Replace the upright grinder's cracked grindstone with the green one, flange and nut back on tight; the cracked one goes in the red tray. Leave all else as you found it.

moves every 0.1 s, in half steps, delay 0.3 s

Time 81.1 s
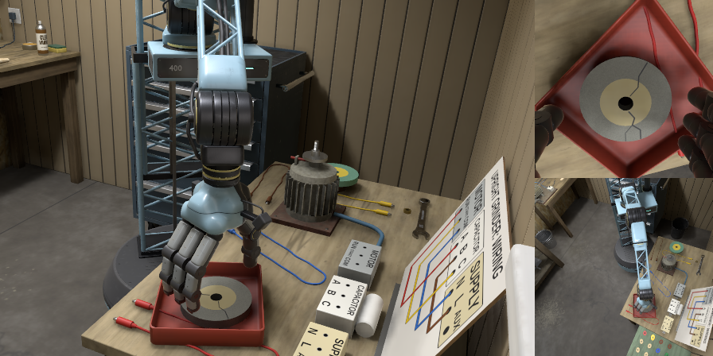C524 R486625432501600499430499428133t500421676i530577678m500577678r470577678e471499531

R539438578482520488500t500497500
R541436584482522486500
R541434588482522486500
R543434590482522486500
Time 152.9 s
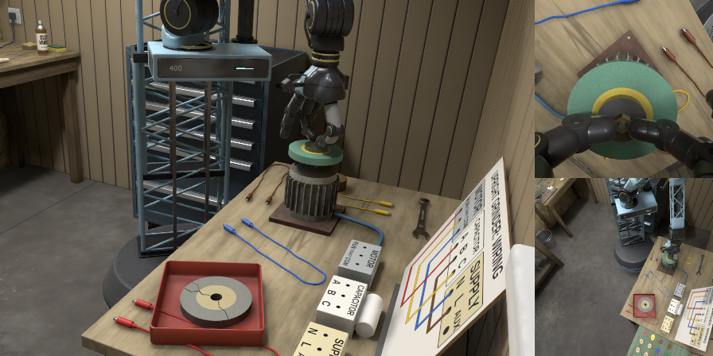C524 R534597521500600499455501590010t500481657i530595676m500514660r470594676e517449605

R500500500t500494500i500511494m500509500r500511495
R500500500500476500500t500495500i500517491r500517491
R500500500500438500500t500498500i500517490m500505500r500521488
R498500500500410500500i500516489r500518488
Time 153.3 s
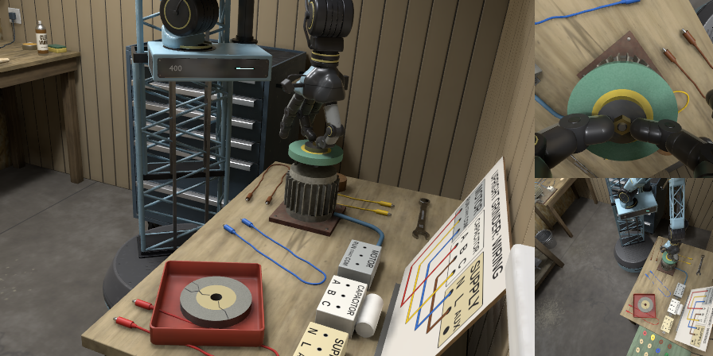C524 R534597521500600499455501589016t500478657i530596676m500517660r470595676e517449605

R498498500500400500500i500513490m500500501r500513490
R500498500500400500500i500510492r500508493
R500500500500402502500t500501501i500507495
R500500500500426500500t500504501m500497500
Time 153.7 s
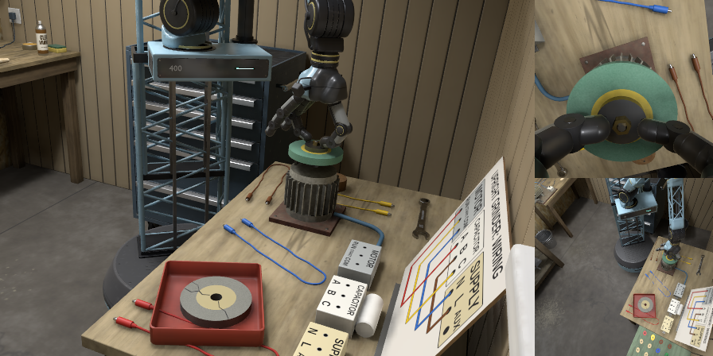C524 R534597521500600500421501561026t500475657i530616664m500524660r470618663e513447602

R500500500500464500500t500505501m500495500
Rm500495500
R500500500t500504500m500495500
Rt500498500m500495500
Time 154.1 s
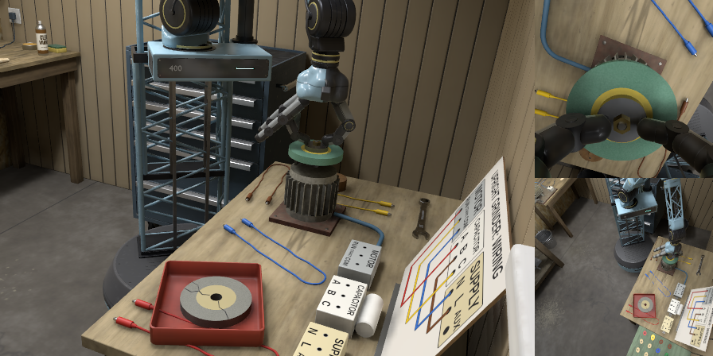C524 R534597521500600499400500506023t500476658i530625657m500522660r470624657e506445597

Rt500499499i500500499m500498499
R500500500500502500500t500502498i500498502m500495497r500495504
R500500500t500508496i500495504m500489494r500493506
R500500500500528500500t500509496i500493506m500488494r500492506
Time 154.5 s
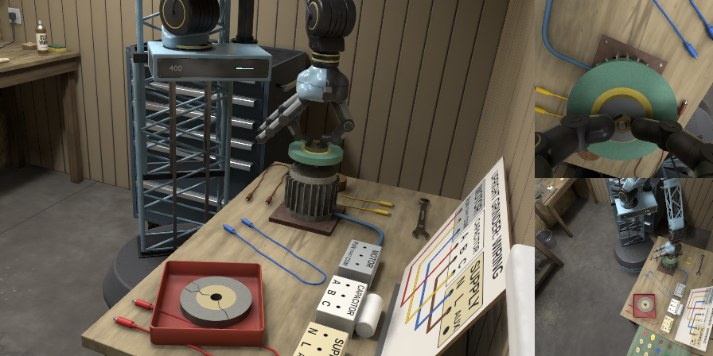C524 R534597521500600499400500506014t500479658i530624658m500516660r470624657e505444597

R500500500500568500500t500506498i500492506m500492497r500492506
R500500500500598500500m500492496r500492506
R500500500500606500500t500506497i500497502m500491495r500492505e536512524
R500502500500582500500t500508497i500496503m500489495r500492505
